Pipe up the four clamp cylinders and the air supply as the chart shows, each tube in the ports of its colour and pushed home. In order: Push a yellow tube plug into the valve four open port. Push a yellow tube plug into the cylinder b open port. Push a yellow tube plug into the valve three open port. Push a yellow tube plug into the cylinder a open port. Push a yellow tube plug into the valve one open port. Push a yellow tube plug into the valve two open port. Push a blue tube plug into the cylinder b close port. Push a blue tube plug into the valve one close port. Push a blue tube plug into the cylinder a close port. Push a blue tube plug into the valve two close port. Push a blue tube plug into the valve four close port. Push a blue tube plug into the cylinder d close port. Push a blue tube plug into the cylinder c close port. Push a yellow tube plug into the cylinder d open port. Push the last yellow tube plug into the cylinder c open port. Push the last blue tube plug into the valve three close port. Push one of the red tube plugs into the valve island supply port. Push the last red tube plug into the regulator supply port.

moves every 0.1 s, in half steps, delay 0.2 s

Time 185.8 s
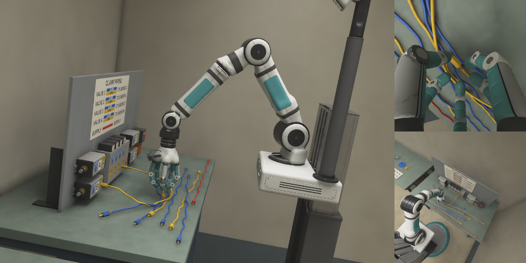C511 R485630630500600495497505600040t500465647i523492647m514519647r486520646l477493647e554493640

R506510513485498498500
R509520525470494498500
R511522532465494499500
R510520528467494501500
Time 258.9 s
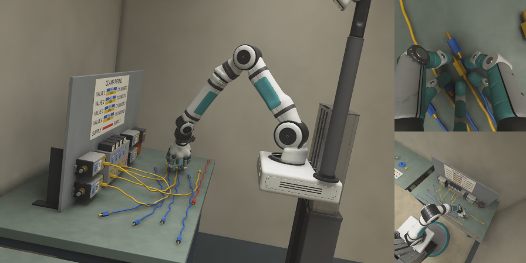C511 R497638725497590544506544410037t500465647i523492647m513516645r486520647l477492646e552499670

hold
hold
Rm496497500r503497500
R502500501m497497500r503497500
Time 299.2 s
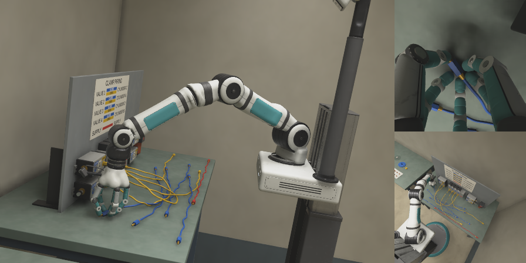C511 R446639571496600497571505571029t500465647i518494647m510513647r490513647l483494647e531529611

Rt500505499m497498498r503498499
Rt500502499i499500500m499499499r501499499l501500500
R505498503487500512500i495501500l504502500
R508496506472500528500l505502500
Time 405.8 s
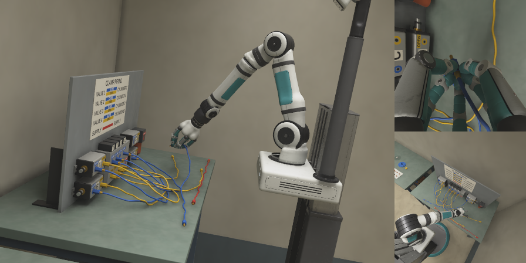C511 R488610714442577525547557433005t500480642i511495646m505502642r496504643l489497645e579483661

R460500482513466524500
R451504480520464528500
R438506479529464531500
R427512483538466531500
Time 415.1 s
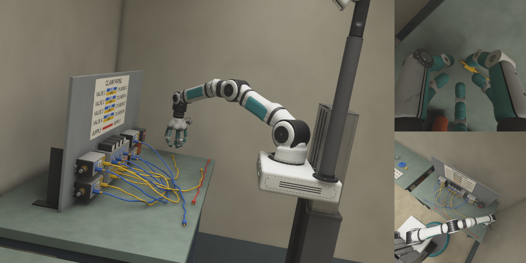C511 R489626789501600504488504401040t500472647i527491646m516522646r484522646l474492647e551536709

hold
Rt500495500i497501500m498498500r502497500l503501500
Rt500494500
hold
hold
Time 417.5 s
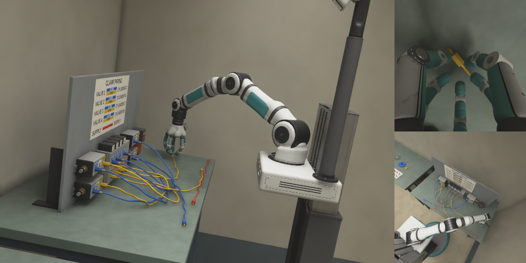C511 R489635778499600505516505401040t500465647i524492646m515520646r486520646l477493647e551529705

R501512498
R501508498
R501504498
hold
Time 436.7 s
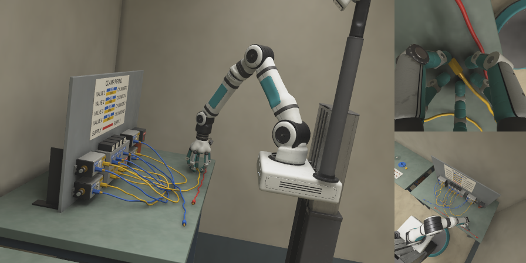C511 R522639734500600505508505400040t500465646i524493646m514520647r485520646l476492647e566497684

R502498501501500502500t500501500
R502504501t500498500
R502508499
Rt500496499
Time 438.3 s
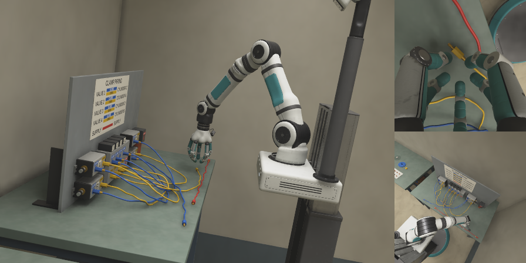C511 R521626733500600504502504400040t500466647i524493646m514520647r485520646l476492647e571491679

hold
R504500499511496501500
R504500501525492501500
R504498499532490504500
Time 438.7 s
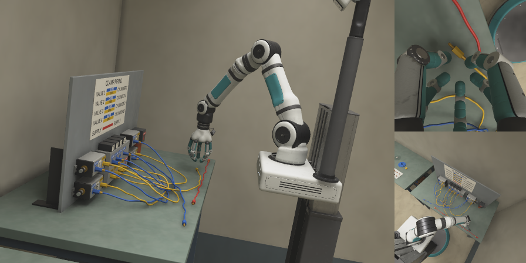C511 R521626733500600507503507400040t500465646i524493646m514520647r485520646l476492647e571491678

R504498499534490503500
R504498501534490503500
R504498499530490502500
R504502499523492502500
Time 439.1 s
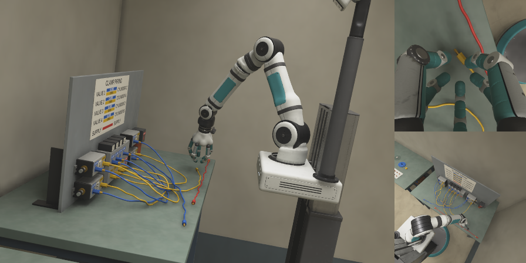C511 R522626734496594534511534407040t500465646i524493646m514520647r485520646l476492647e573488672

R502512501517494502500
R501524502511496501500
R502536499
R502538499
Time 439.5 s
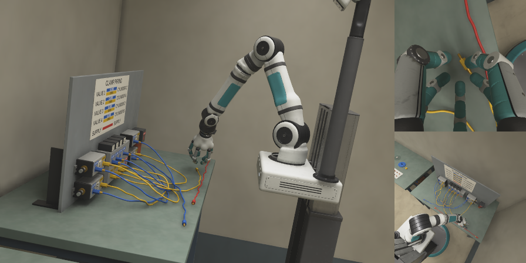C511 R522629735494590543514544411040t500465646i524493646m514520647r485520646l476492647e571488671

R502532499
R502524499
R502516499
R502510501
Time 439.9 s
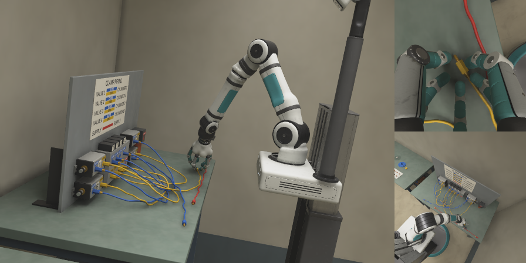C511 R522636735494590543514544411040t500465646i524493646m514520647r485520646l476492647e566492675

R502508501
R502506499
hold
Rm501501501r500501501
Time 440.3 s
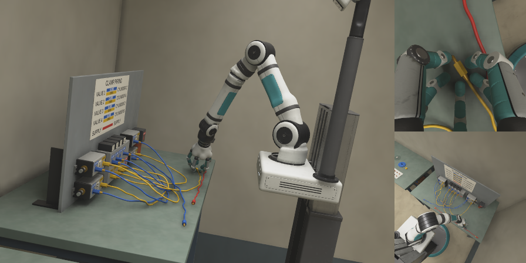C511 R522638735494590544514544411039t500465646i524493646m514519646r486519646l476492647e565493676

Rm501503502r500503502
Rm501504502
Rm497497500r504498500
Rm496498500r504498500
Rr504498500
Rm498499500r503497500
Rm498499500r502496500
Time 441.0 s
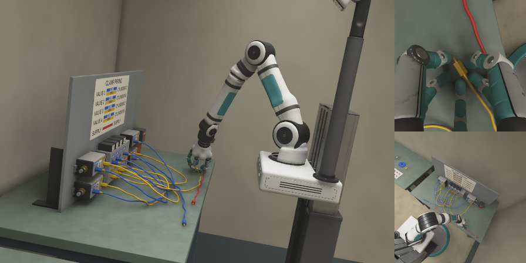C511 R522638735494590543514544411034t500465646i524493646m512516646r489517646l476492647e565493676

Rm498499500r501496500
hold
hold
hold
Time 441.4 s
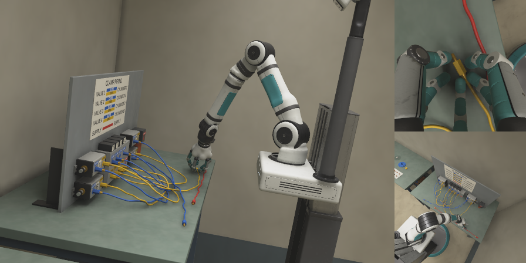C511 R522638735494590543514544411031t500465646i524493646m510515646r490513647l476492647e565493676

hold
R502496508501500502500
R500494516
R499496525
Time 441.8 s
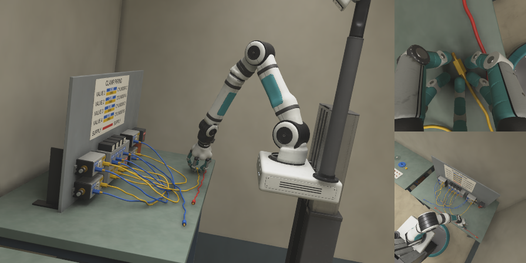C511 R522638735493590544514544411030t500465646i524493646m510515647r490513647l476492647e565493676

R496498530m498499500
R495498535
R497498534m497498499
R498500530m497498499
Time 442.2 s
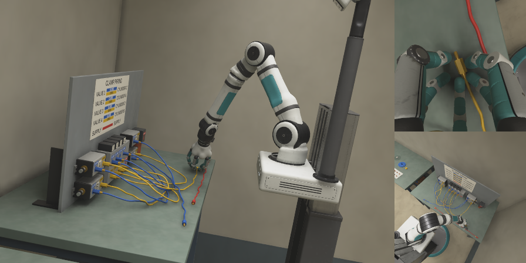C511 R521638741493590544513544411030t500465646i524493646m510515647r490512647l476492647e565495679

R498500523
hold
R501498504
hold
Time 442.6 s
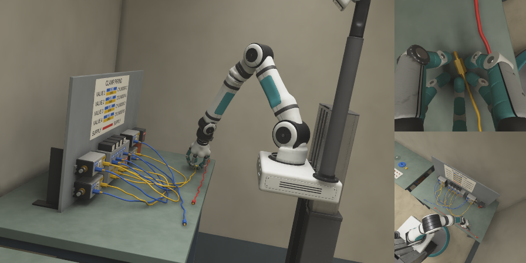C511 R520638746493590544513544411029t500465646i524493646m509514647r489512647l476492647e564496682

hold
Rm502503500r498503500
hold
Rm502503500r498503500
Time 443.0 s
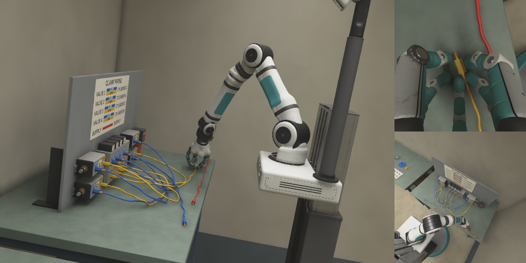C511 R520638747493590544513544411030t500465646i524493646m509515647r489512647l476492647e564496682

Rm503503500r497504500
Rm502503500
Rm502504500
Rm503505500
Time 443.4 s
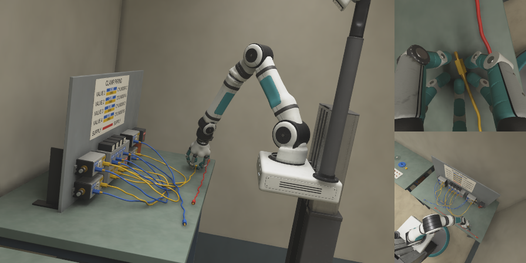C511 R520638747493590544513544411035t500465646i524493646m511517646r486516647l476492647e564496682

Rm503506502r500501501
hold
Rm501502502r500500501
Rm499500501r500500501
Rm498498501
R502498499r499501501
R500486500
R499474498m500501501r499502500
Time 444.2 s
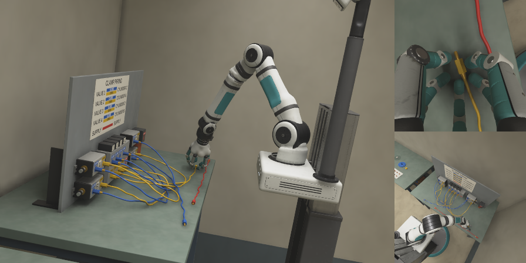C511 R520638747493590544513544411036t500465646i524493646m511518647r486516648l476492647e565496682

R501466498498500501500m502501500
R502468499r500502499
R502480499m502501499r501502499
hold
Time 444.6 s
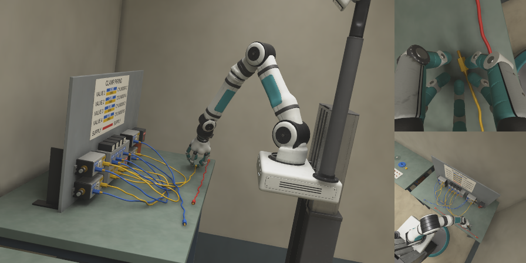C511 R520633746493590543513544411038t500465646i524493646m512518647r485518648l476492647e568493679

Rm501501500
Rm501501500
R502496499498500499500
R502494499494500500500
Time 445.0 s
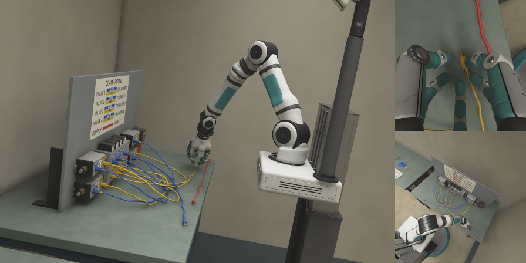C511 R520632746493590543513543411039t500465646i524493646m513519647r486519647l476492647e568493678

R502490501487500499500
R502488501481500497500
R502486499476500496500
R502486499472500495500
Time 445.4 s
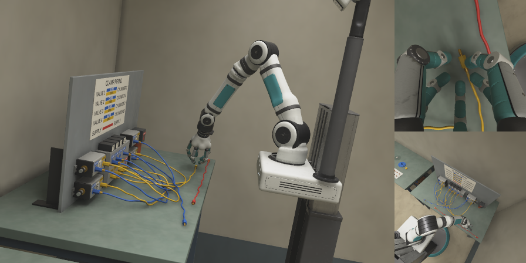C511 R520630746494594535514535407040t500465646i524493646m514520647r486519647l476492647e569492679

R502484499467500494500
R502482499465500495500
R500484500470498496500
R500490500483498498500
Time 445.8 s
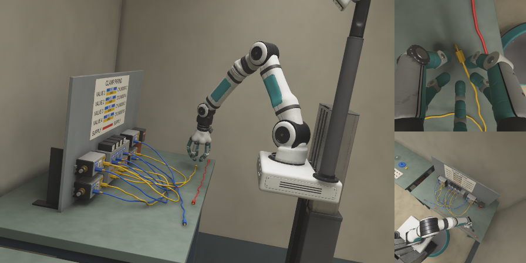C511 R520627746498599513515513402040t500465646i524493646m514520647r486520647l476492647e570494683

hold
hold
R502512501500514500500
R503528503500528500500
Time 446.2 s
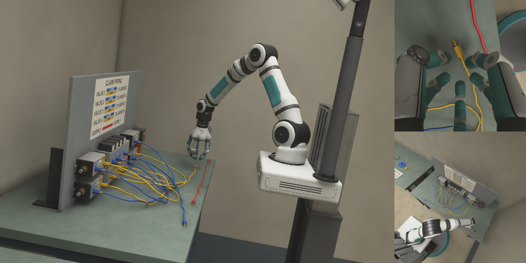C511 R520626745499600505516505401040t500465646i524493646m514520647r486520647l476492647e570495685

R504536505500534500500
R504536505502530499500
R503530503502518499500
R503524497
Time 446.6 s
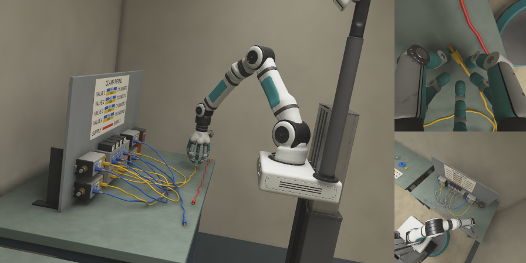C511 R520634747501600505492505400040t500465646i524493646m514520647r486520647l476492647e567499688

R503518497
R502512499
R502508499
R502508499
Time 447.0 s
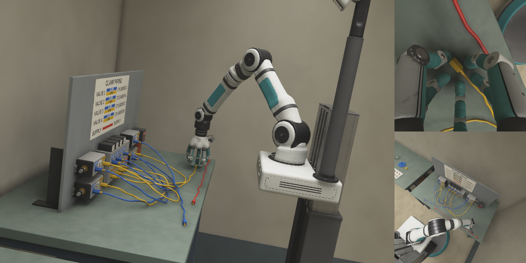C511 R520638747501600505491505401040t500465646i524493646m514520647r486520647l476492647e565501690

hold
hold
R501498498t500501500
hold
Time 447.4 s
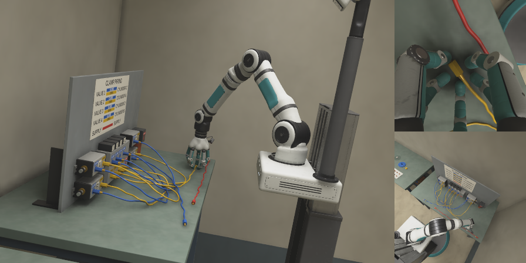C511 R520639747501600505491506401040t500465646i524493646m514520647r486520647l476492647e565501691

Rt500502500
hold
Rt500502500
Rt500501500
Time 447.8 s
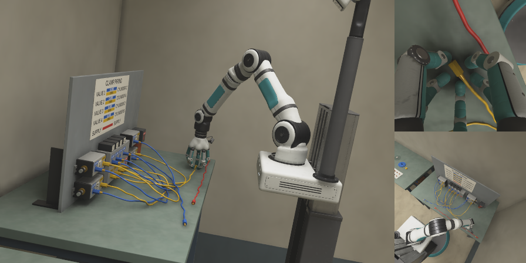C511 R520639747501600506491506401039t500466647i524493646m514520647r486520647l476492647e565501691

Rt500499500
hold
R502500499t500498500
Rt500497500
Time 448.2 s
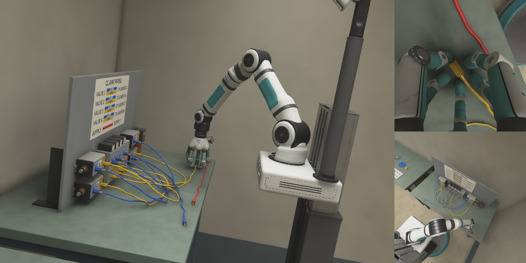C511 R520639747501600505491506401039t500466646i524493646m514520647r486520647l476492647e565501691

R502500499
hold
Rt500500499
Rt500502500
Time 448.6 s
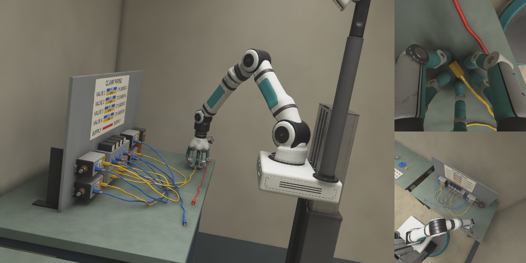C511 R520639747501600505491505401041t500464646i524493646m514520647r486520647l476492647e565502691

Rt500503500
Rt500504501
Rt500505501
Rt500503501
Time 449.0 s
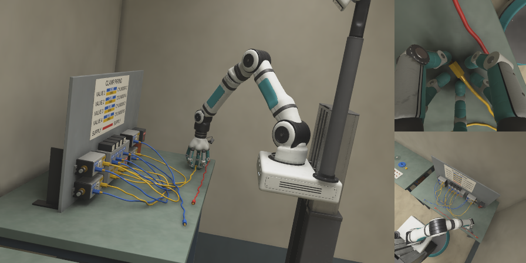C511 R520639747501600505491506401039t500466646i524493646m514520647r486520647l476492647e565502691

Rt500501500
Rt500497499
R501500498t500494499
R501502498t500494498
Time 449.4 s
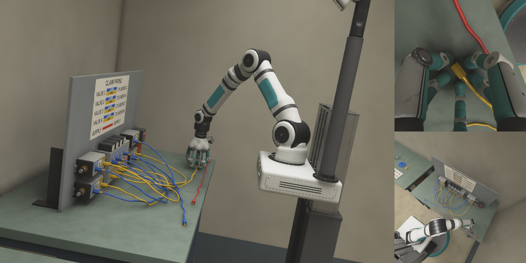C511 R520639747501600505491506401038t500468646i524493646m514520647r486520647l476492647e565502691

Rt500493499
R502500499t500497499
Rt500501501m501500500r499501500
Rt500504501
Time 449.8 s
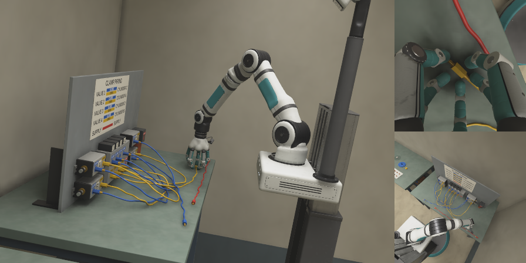C511 R520640747501600505491505401042t500461645i524493646m514520646r486519646l476492647e564502691

hold
R502494499t500504501m502501501r499502501
R503488497500498500500t500505501
R504486493500492500500m500500501r500501501
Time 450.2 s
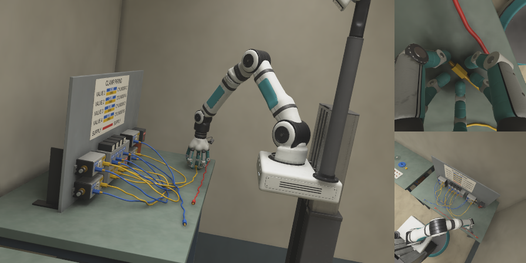C511 R520639747501600505491505401041t500464646i524493646m515520646r485520646l476492647e565502691

R503486489500484500500t500501500m499500500r500499500
R502490491500486500500t500498500r501499500
hold
hold
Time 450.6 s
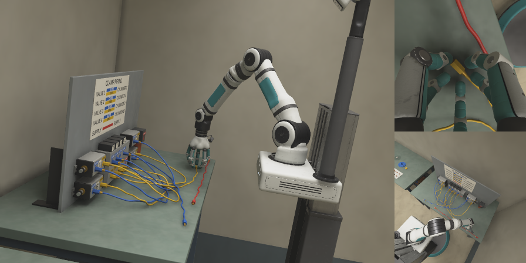C511 R521637745500600505500505400040t500467647i524493646m515520647r485521647l476492647e566500689

R501500498500498500500
R501504498
R501506498501498502500
R502506499
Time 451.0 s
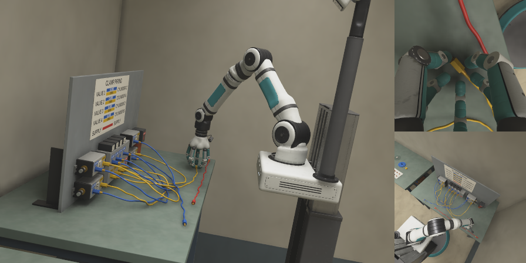C511 R521638745501600505501505400040t500466647i524493646m515520647r486520647l476492647e565500689

R502504499t500500499
Rt500499499
Rt500499498
hold
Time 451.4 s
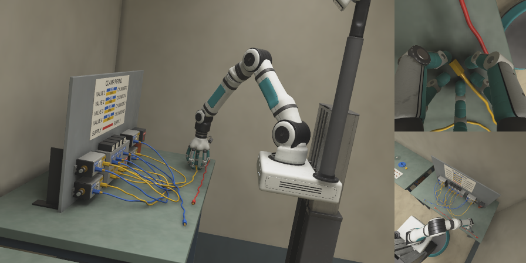C511 R520639745500600505501505400040t500465646i524493646m515520647r486520647l476492647e565501690

Rt500500499
Rt500501501
Rt500502502
Rt500503503
